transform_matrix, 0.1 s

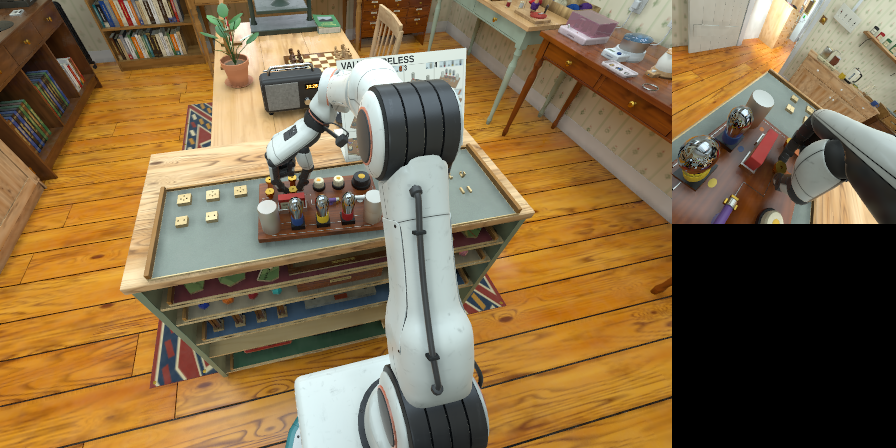R 659 114 60, 0 0 -100, 2 100 0, 5, tips 18 47 176, 22 86 178, 9 62 96, -14 57 85, -30 57 76. Base. Camera 17 140 673, 62 -14 -77, -23 -97 0
matrix: -1.000 0.021 -0.003 0.659 0.021 1.000 -0.004 0.114 0.003 -0.004 -1.000 0.060; gripper: 0.005; thumb: 0.018 0.047 0.176; index: 0.022 0.086 0.178; middle: 0.009 0.062 0.096; ring: -0.014 0.057 0.085; little: -0.030 0.057 0.076
base: 0.000 0.000 0.000

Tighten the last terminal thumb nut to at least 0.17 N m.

matrix: -0.987 0.160 0.006 0.660 0.160 0.987 0.002 0.112 -0.006 0.002 -1.000 0.061; gripper: 0.000; thumb: 0.025 0.069 0.169; index: 0.026 0.064 0.170; middle: 0.009 0.061 0.093; ring: -0.014 0.058 0.082; little: -0.030 0.058 0.074
